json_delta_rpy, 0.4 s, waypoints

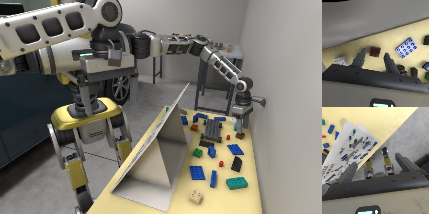R 340 -35 321, 0 0 -100, 0 -100 0, 110. L 396 564 52, 20 2 -98, 10 -100 0, 52. Base. Camera 751 -199 532, -71 54 -45, 60 80 3

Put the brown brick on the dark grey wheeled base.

{"right": {"position": {"x": 0.0, "y": 0.1, "z": -0.1}}, "left": {"position": {"x": -1.5, "y": -0.2, "z": -31.7}, "rotation": {"roll": 0.1, "pitch": 0.0, "yaw": 0.0}}, "base": {"forward": -0.1, "left": -0.1, "turn_left": 0.0}}
